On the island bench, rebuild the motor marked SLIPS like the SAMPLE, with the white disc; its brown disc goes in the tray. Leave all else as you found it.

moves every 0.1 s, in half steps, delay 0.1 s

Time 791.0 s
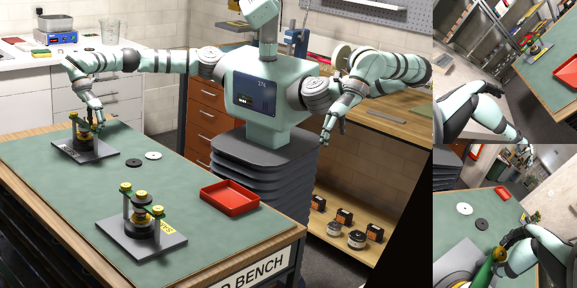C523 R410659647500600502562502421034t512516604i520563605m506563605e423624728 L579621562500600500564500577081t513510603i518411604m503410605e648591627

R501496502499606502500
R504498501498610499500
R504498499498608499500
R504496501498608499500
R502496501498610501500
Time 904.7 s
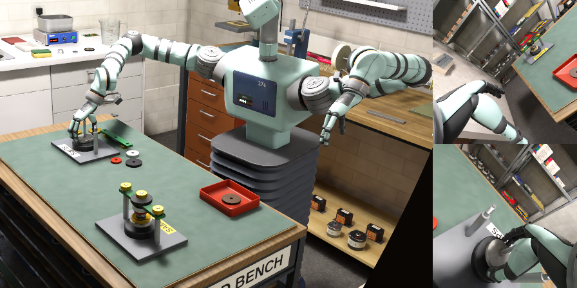C523 R398674660504600504426505433054t513507605i520573606m505573605e425613747 L579620562500600500564500577081t513510603i518411604m503410605e648591627

Ri500503500
hold
hold
Rt499500500
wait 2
R501484502
R501466502
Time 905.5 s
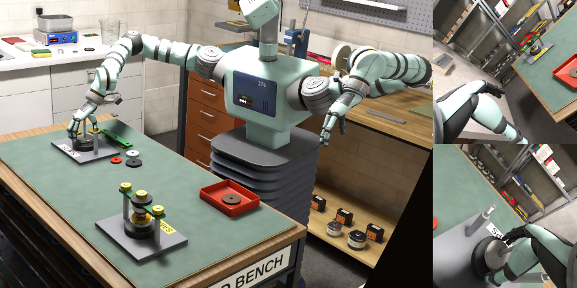C523 R398674660504600504426505433065t513500605i520578606m505578605e425613747 L579621562500600500564500577081t513510603i518411604m503410605e648591627

R501452502
R502444501
R501442502
R499440502t500502500i500499500m500497500
R499442502i500501500m500499500
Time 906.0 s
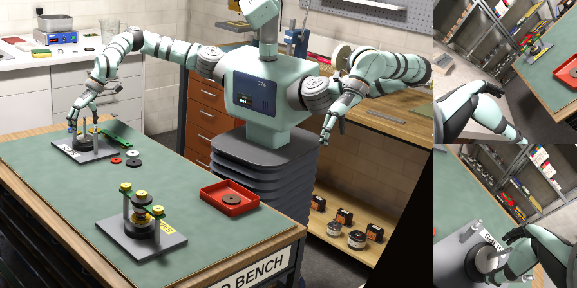C523 R398662660504600504426505433065t512500605i520578606m505578605e425609748 L579620562500600500564500577081t513510603i518411604m503410605e648591627

R501444504t500506501i500499500m500497500
R501448517t500502500i500497500
R502458536498500501500t500503500i500500499
R501476565t500499500
R501490588499500502500t500500499i500501500m500499500
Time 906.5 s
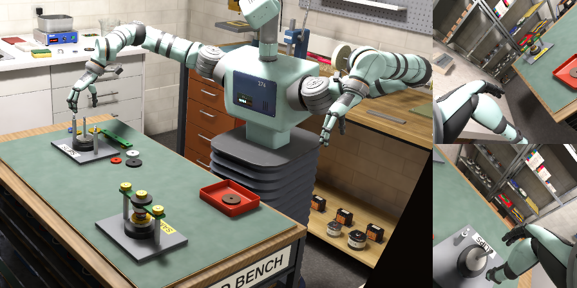C523 R398648665503600503426504432058t513505605i520577605m505575605e429604756 L579621562500600500564500577081t513510603i518411604m503410605e648591627

R500498602499500502500t500498500i500498500m500501500
R501502607498500501500t500499500m500501500
R502518603t500499500
R503540595500500500500
R501566571499500502500
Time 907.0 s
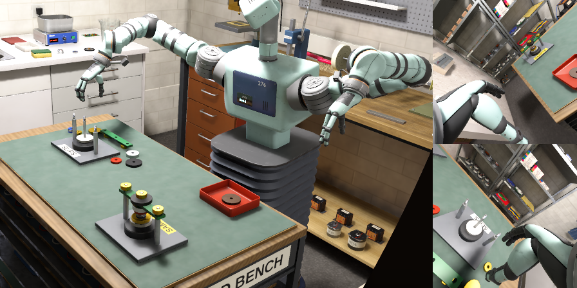C523 R398650690501600501426501432060t513503605i520575605m505576605e439601776 L579620562500600500564500577081t513510603i518411604m503410605e648591627

R501586546
R499596523
R500594508498500501500
R501574502
R504548501m500499500
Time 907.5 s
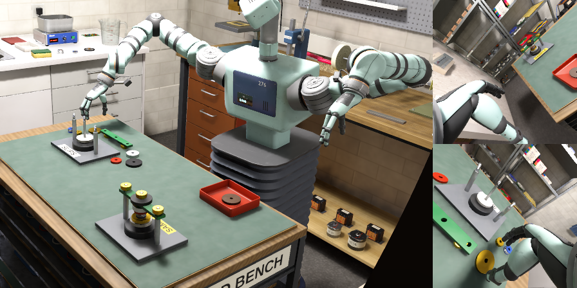C523 R398673701500600500426500432060t513503605i520575605m505576605e442602781 L579621562500600500564500577081t513510603i518411604m503410605e648591627

R503522503499500502500
hold
hold
hold
R500498500
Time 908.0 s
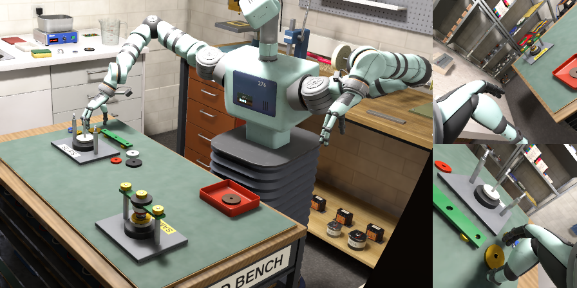C523 R398680702499600499426499432059t513503605i520575605m505575605e440603779 L579620562500600500564500577081t513510603i518411604m503410605e648591627

hold
R500502500
R496512501
R496518501t500505500i500494500m500495500
R499518502
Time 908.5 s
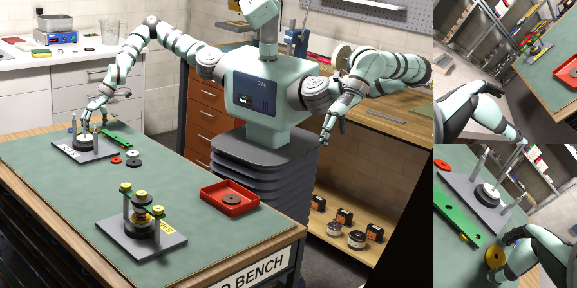C523 R398682701499600499426499432059t513503605i520575605m505575605e439604779 L579620562500600500564500577081t513510603i518411604m503410605e648591627

R499512502t500505500i500494500m500495500
Rt500501500i500499500m500499500
Rt500506500i500498500m500497499
Rt500510500i500496500m500495499
Rt501512499i500494500m500495499
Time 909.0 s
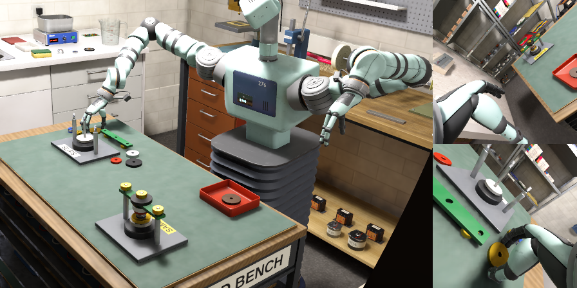C523 R397685701499600499426499432049t513507604i520569605m505570605e438605778 L579620562500600500564500577081t513510603i518411604m503410605e648591627

Rt501512499i500494500m500495500
R500500500t501511499i499494500m500495500
Rt500511498i499494499m500495499
Rt501512498m500495499
Ri500494499m500495499
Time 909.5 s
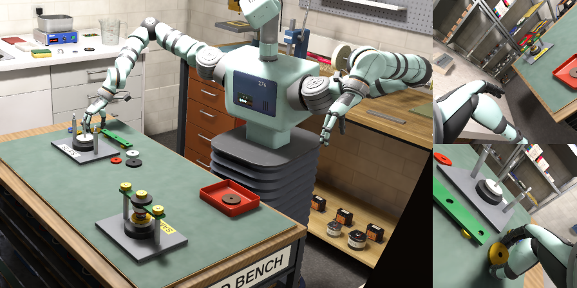C523 R397685701499600499426499432041t512512604i520565605m505565605e438605778 L579620562500600500564500577081t513510603i518411604m503410605e648591627

hold
hold
R499488502
R499470502
R502440501t501510499i499496499m500496499
R502412501t501509500i499497500m500497500
